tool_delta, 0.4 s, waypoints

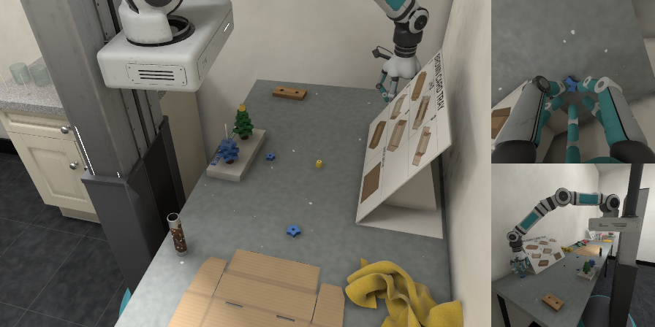R 417 707 1130, 0 100 0, 95 0 -30, 33, tips 0 -25 146, 24 -8 147, 15 20 147, -14 20 147, -24 -7 147. Base. Camera 1568, -5 64 77, 100 7 0

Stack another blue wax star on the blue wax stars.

R494500543500500497501t500500500i500500500m500500500r500500500l500500500
